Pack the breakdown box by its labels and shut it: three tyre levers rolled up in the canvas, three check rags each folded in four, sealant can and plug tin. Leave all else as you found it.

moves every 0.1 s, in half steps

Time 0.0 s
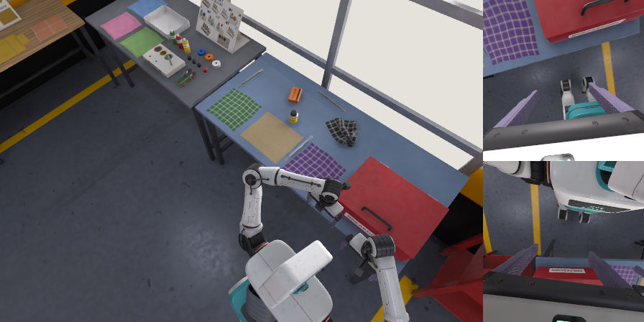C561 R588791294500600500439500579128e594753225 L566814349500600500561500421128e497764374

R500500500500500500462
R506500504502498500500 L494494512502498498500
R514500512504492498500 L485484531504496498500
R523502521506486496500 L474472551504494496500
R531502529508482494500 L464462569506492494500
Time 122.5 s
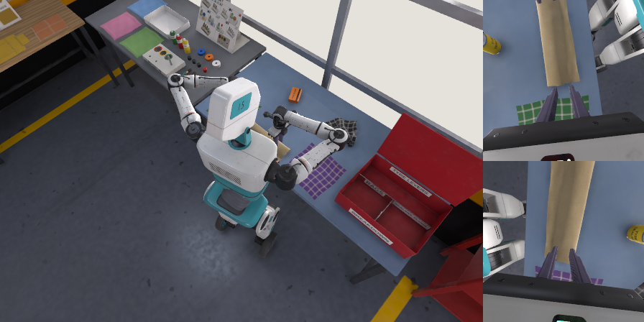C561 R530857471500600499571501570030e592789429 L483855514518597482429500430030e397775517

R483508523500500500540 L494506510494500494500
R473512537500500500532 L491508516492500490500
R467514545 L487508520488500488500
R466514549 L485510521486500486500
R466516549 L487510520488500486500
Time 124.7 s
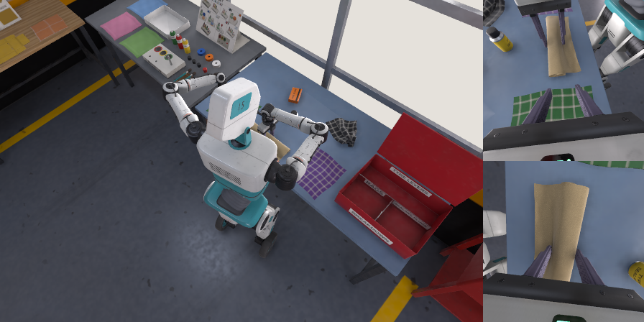C561 R516875490500600500571500570060e575798444 L475860526540582459429500430060e388785513

R500500500500500500493
hold
R500500500500500500493
hold
R500500500500500500493
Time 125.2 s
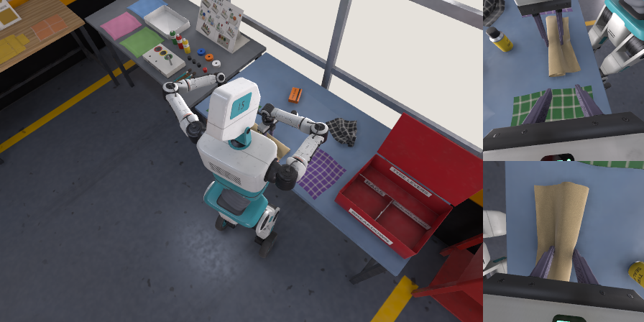C561 R516874490500600500571500570047e575798444 L475860526540582459429500430060e388785513

hold
R500500500500500500493
hold
R500500500500500500493
hold
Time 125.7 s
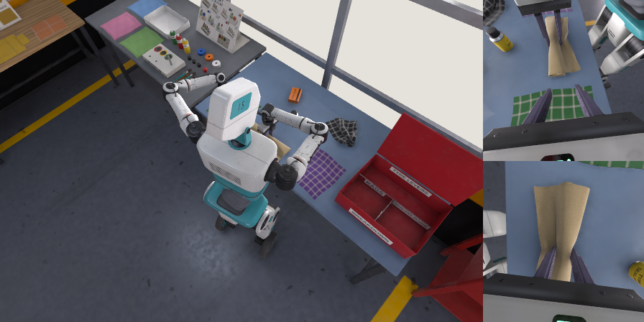C561 R516875490500600500571500570036e575798444 L475860526540582459429500430060e388785513

R500500500500500500493
R500500500500500500504
hold
hold
hold
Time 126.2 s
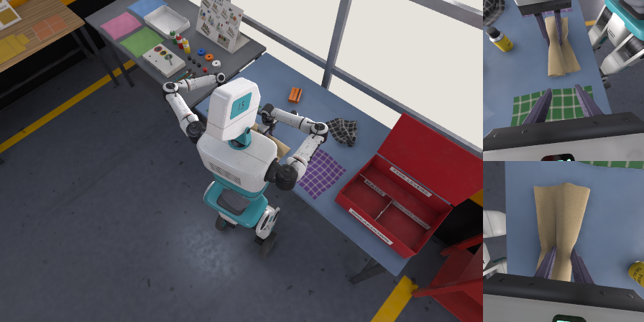C561 R516875490500600500571500570037e575798444 L475860526540582459429500430060e388785513

hold
hold
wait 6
R502492500
R504484502
R504472504
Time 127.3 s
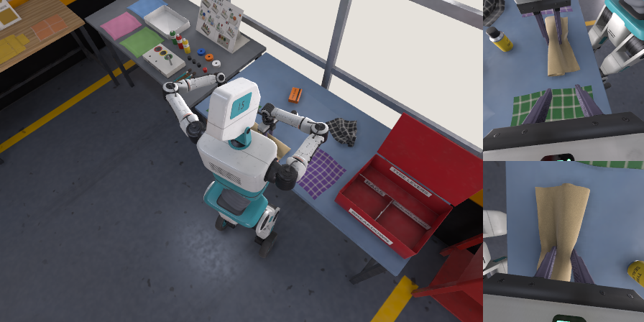C561 R516873490500600500571500570036e575797444 L475860526540582459429500430060e388785513

R504468502
R506470500500500500493
R506468502
R506466502
R504468502
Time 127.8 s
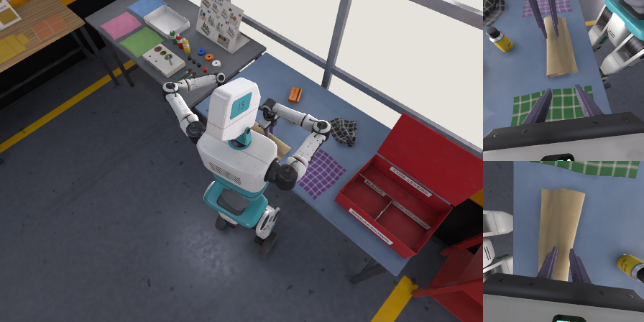C561 R518865491500600500571500570030e576792444 L475860526540582459429500430060e388785513

R504474502
R504484500500500500493
hold
R500498500500500500493
R500500500
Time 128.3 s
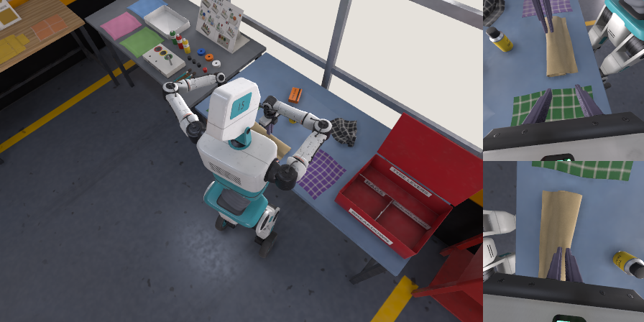C561 R518860491500600500571500570009e577790443 L475860526540582459429500430060e388785513

R500500500500500500497
hold
R500500500500500500540 L504500498500500500522
R500500500502500502540 L514502494502500502500
R498500500504500504540 L526506487506500506500
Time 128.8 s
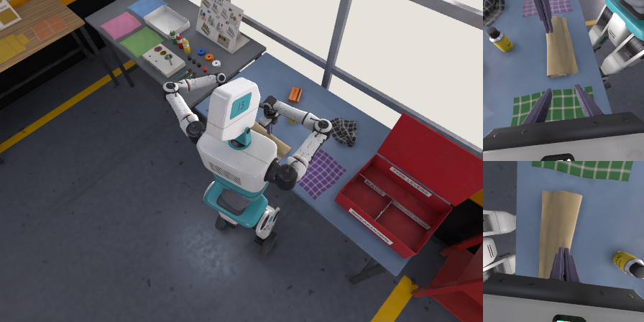C561 R518860491499600501571500570005e577790443 L476861525539583460429500430060e389785513

R498498498504500504540 L537508481508500508500
R498498498504500504540 L541508477508500508500
R498498498504500506534 L543508477508500508500
R498498498504500506500 L543510477508500508500
R500498498504500504500 L543516479510500508500e545488519
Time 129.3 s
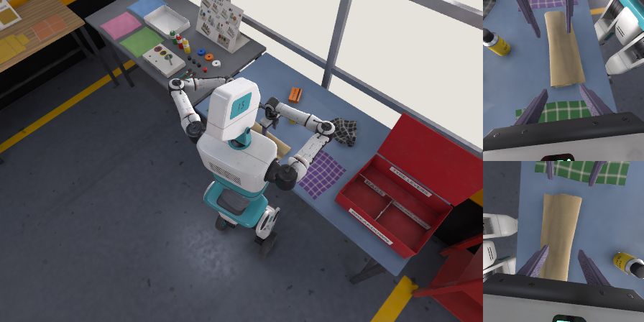C561 R518859491495600505571500570076e580791441 L488863519533588466429500430082e397784517

R500498498504500504500 L535524481508500506500
R498498500506500506500 L524538485504500504500
R498498500504500506500 L512544490
R498500498502500504500 L506536496
R498500498502500502500 L502522498
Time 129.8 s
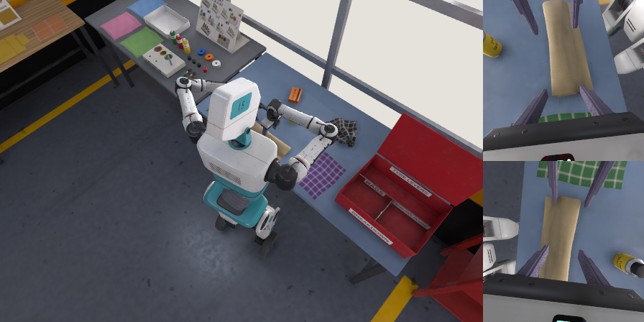C561 R518859490491599509571500570076e583792438 L494872516530591470429500430082e405785520

L500510500
L500502500
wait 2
L500500500500500500460
L500500500500500500460
L500500500500500500460
hold
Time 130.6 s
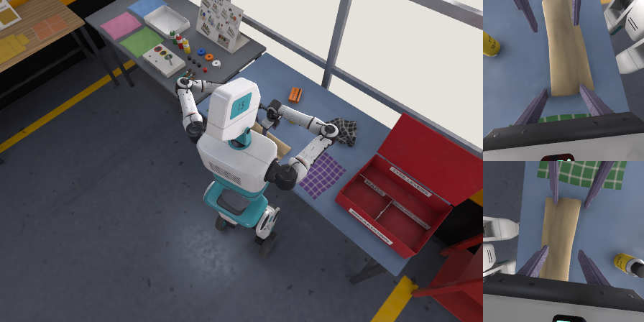C561 R518859490490599510571500570076e584792438 L494873515530591470429500430074e405786520

L500500500500500500460
L500500500500500500490
L500500500500500500490
L500500500500500500490
L500500502500500500490
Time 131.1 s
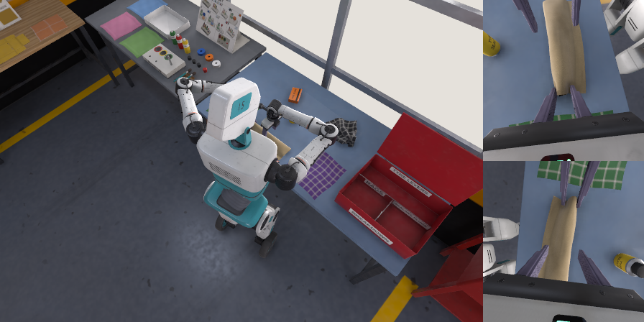C561 R518859490490599510571500570076e584792438 L494873515530591470429500430040e405786520

L500500502500500500490
L500500500500500500490
L500500498500500500490
L500502500500500500490
L500502500500500500490
